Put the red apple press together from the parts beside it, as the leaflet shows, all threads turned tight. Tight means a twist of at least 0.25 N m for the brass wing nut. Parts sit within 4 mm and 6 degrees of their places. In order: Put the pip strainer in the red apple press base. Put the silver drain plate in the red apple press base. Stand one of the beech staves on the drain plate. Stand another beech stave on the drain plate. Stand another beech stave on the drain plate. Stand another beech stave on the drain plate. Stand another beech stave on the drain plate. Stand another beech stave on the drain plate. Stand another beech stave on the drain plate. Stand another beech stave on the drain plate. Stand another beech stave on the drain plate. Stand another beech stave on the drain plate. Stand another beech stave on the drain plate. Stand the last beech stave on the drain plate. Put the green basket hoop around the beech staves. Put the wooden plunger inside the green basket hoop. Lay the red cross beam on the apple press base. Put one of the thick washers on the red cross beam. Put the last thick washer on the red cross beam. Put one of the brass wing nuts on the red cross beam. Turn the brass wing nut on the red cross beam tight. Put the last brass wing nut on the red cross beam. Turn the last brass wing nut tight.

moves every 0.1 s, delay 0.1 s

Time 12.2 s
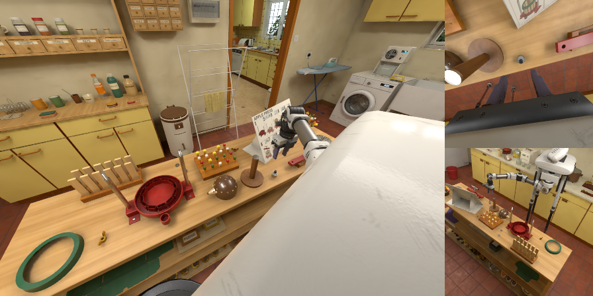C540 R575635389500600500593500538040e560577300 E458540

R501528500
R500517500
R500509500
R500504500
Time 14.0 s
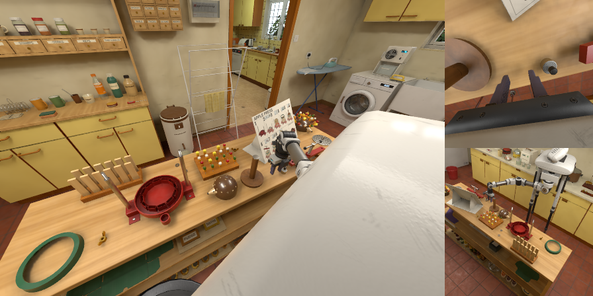C540 R576659388501600500593500538040e559588300 E458540

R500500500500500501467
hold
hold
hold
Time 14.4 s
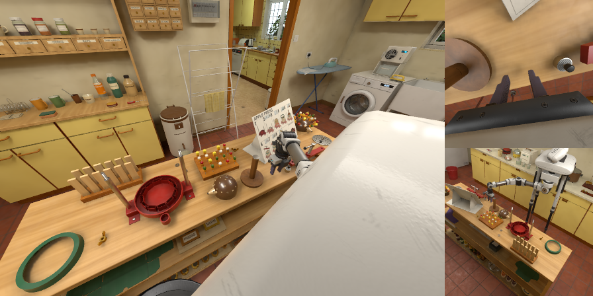C540 R576660388500600500593500538026e559589300 E458540

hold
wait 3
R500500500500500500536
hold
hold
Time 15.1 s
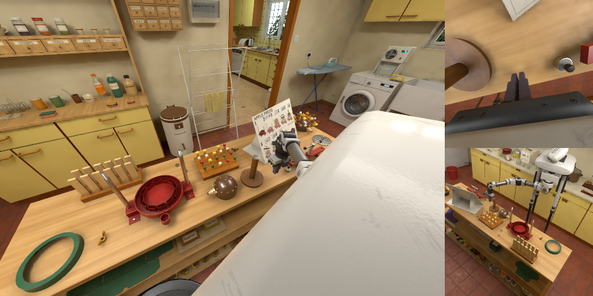C540 R576659388500600500593500538004e559589300 E458540

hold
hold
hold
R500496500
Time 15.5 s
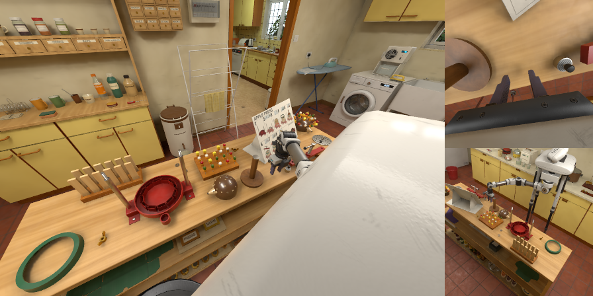C540 R576659388500600500593500538040e559589300 E458540

R500490500
R501483500
R500477500
R500477500
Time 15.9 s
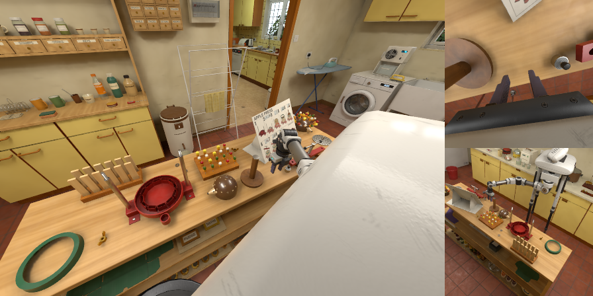C540 R577654388500600500593500538040e560585300 E458540

R500482500
R500490500
R500494500
hold
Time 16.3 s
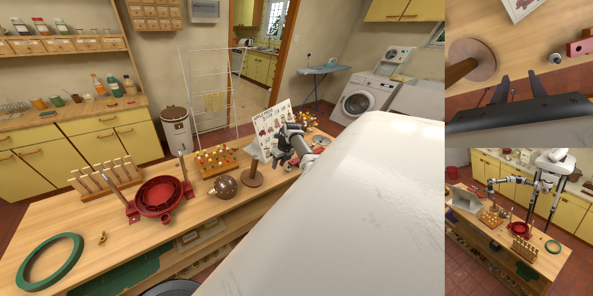C540 R576647388500600500593500538040e560582299 E458540

hold
hold
R494498496500501500500
R486495490500503500500
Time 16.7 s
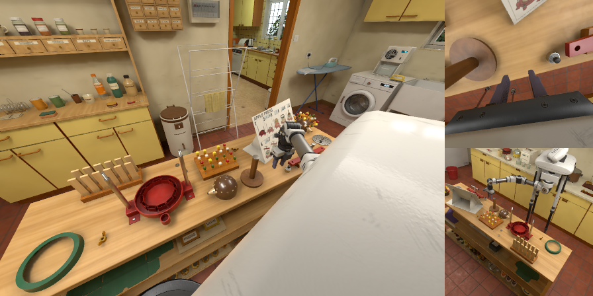C540 R576647388500600500593500538040e561582298 E458540

R474491481500506500500
R463488473500508500500
R457485468500509500500
R453484465500509500500
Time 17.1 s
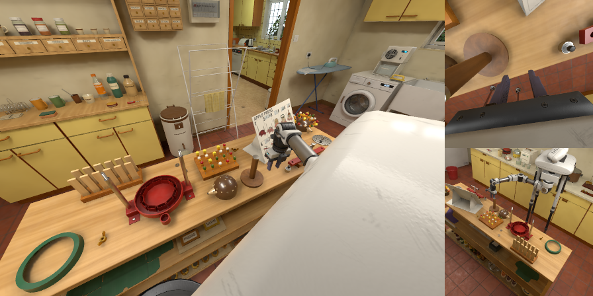C540 R563643379500600501596499529040e569578287 E458540

R452484465499509501500
R452484465499510501500e508490481
R452484464499510501500e506490484
R452483465499510501500e504490488
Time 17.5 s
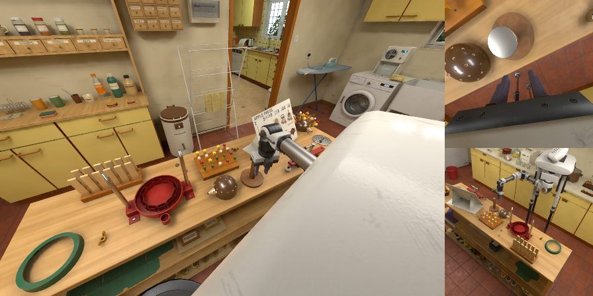C540 R543635364501600501599499515040e573572277 E458540

R455484467499509500500
R460487471499508500500
R472491479499506501500
R483494488500504501500
